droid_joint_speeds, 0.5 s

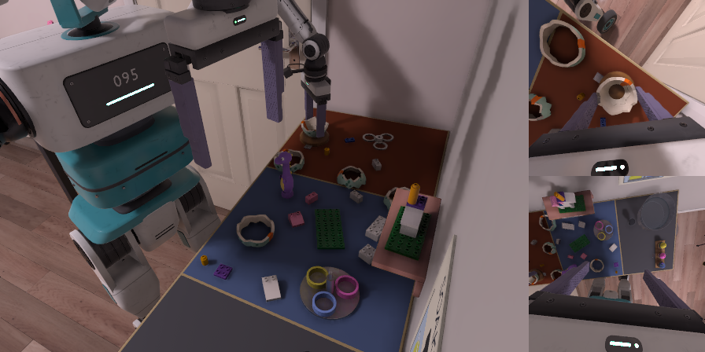R joints 134 4 -106 67 134 -97 60, 440 7 1211, 0 0 -100, 0 -100 0, 128. L joints 42 122 -87 118 97 -45 -128, 161 557 850, 0 0 -100, -85 53 0, 88. Torso joints 383. Base. Camera 762 -262 1472, -56 53 -63, 73 68 -8

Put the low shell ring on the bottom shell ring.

[0.00, 0.00, 0.00, 0.00, 0.00, 0.00, 0.00, 0.00, 0.02, 0.07, 0.06, 0.03, 0.06, -0.07, -0.04, 0.17, 0.000, 0.000, 0.000, 0.000]
